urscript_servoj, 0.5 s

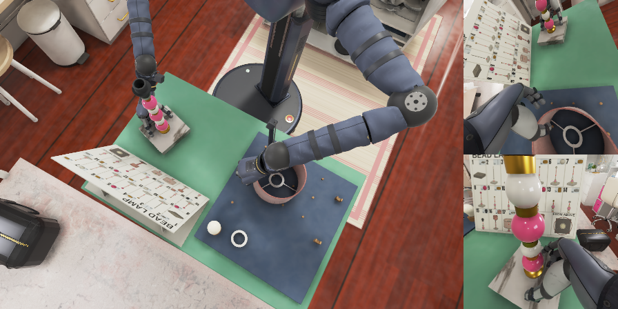R joints 54 23 -95 74 39 -17 76, 551 41 43, -13 57 -81, 97 23 0, 59, tips 16 -4 124, 15 97 126, 6 43 75, -10 41 66, -22 39 59. L joints 68 85 -94 108 85 -48 -15, 397 415 151, -24 18 -95, -76 57 31, 39, tips 15 -19 124, 24 -74 125, 6 -72 126, -10 -40 66, -21 -39 59. Torso joints 741. Base. Camera 602 554 1081, -18 -24 -95, -80 60 0
servoj([0.9511, 0.3936, -1.6546, 1.2866, 0.6885, -0.2886, 1.3344]) # right
rq_move(98) # right
set_thumb([0.016, -0.004, 0.124]) # right
set_index([0.015, 0.097, 0.126]) # right
set_middle([0.006, 0.043, 0.075]) # right
set_ring([-0.010, 0.041, 0.066]) # right
set_little([-0.022, 0.039, 0.059]) # right
servoj([1.1796, 1.4894, -1.6326, 1.8853, 1.4853, -0.8293, -0.2623]) # left
rq_move(151) # left
set_thumb([0.015, -0.019, 0.124]) # left
set_index([0.024, -0.074, 0.125]) # left
set_middle([0.006, -0.072, 0.126]) # left
set_ring([-0.010, -0.040, 0.066]) # left
set_little([-0.021, -0.039, 0.059]) # left
set_torso([0.741])
set_base([0.000, 0.000, 0.0000])

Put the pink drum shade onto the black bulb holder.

servoj([0.9293, 0.3837, -1.6542, 1.2566, 0.6679, -0.2741, 1.3287]) # right
rq_move(137) # right
set_thumb([0.004, -0.001, 0.124]) # right
set_index([0.014, 0.096, 0.125]) # right
set_little([-0.021, 0.039, 0.059]) # right
servoj([1.1981, 1.4320, -1.7534, 1.8200, 1.4649, -0.7296, -0.2605]) # left
rq_move(189) # left
set_thumb([0.015, -0.026, 0.124]) # left
set_index([0.024, -0.067, 0.125]) # left
set_middle([0.006, -0.066, 0.126]) # left
set_torso([0.742])
set_base([0.000, 0.000, 0.0003])
